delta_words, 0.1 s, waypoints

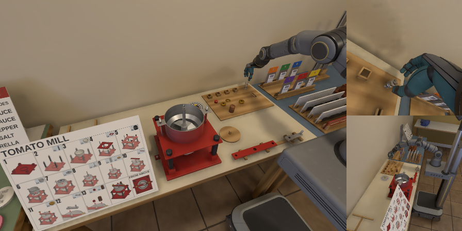R 420 530 881, 0 100 0, -4 0 100, 34, tips 12 16 105, 18 63 105, 4 63 105. Base. Camera 1409, -4 68 73, 100 6 0

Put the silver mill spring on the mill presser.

R right 8 down 14 away 12 tipaway 1 open 1t500500500i500500500m500500500 B500499500
